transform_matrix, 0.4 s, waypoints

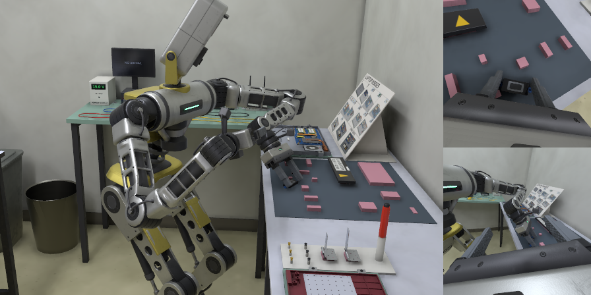R 367 -81 1008, -22 97 -8, 90 23 36, 110. L 440 119 821, 69 -5 -72, -7 -100 0, 60. Base. Camera 1055 -1197 1415, -54 78 -32, 82 57 2
right matrix: -0.370 0.903 -0.219 0.367 -0.004 0.234 0.972 -0.081 0.929 0.361 -0.083 1.008; gripper: 0.110
left matrix: 0.718 -0.070 0.693 0.440 -0.053 -0.998 -0.046 0.119 0.694 -0.004 -0.720 0.821; gripper: 0.060
base: 0.000 0.000 0.000

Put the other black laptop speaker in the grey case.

left matrix: 0.718 -0.071 0.693 0.440 -0.054 -0.997 -0.047 0.119 0.694 -0.004 -0.720 0.819
